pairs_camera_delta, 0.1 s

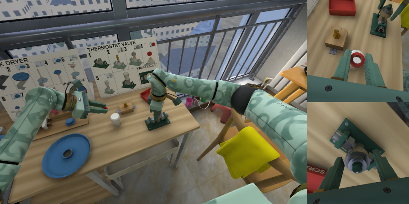R 22 58 649, 0 67 74, -25 72 -65, 54. L -223 28 588, 69 19 70, 43 67 -61, 25. Camera 594, 0 -67 -74

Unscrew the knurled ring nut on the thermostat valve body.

R: position x=+0 y=+0 z=+0 rotation rx=-0.1 ry=+13.3 rz=+14.6 | L: position x=+0 y=+0 z=+0 grip=-25
